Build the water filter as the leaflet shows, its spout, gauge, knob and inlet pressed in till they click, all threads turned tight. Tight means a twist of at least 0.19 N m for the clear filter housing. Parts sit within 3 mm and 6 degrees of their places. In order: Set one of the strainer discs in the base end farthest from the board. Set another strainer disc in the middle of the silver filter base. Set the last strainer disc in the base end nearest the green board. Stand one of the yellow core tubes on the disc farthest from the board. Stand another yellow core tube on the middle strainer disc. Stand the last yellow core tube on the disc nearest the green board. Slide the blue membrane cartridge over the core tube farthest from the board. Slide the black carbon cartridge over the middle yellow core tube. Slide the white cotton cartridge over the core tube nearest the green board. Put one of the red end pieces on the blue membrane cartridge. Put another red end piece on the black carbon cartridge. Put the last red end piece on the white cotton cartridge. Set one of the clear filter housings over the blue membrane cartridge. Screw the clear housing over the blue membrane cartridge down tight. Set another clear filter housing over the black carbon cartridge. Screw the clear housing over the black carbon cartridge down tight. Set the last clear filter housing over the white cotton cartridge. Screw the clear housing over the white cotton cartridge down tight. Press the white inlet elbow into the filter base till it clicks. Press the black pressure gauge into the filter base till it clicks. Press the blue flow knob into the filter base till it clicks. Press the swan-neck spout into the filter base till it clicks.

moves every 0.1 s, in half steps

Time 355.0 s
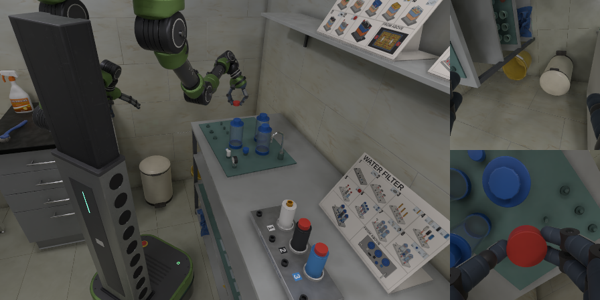C534 R522654604500600500404500529030t500477645i512524646m488523646e475610530 L376657577535590527408538494126t500575645i512426647m488426647e340624487

hold
hold
hold
hold
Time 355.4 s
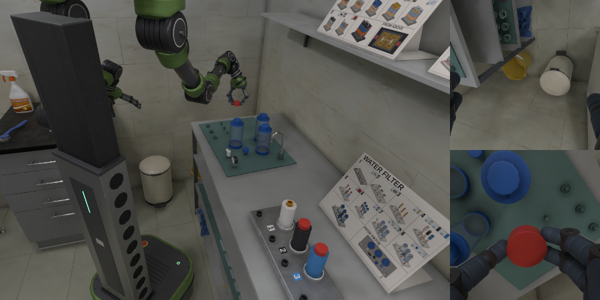C534 R522655607500600500404500529030t500477645i512524646m488523646e475610531 L376658579534590527407537494126t500575645i512426647m488426647e340624488

hold
R508498462500504500500
R518502430500508500500
R528506394500512500500
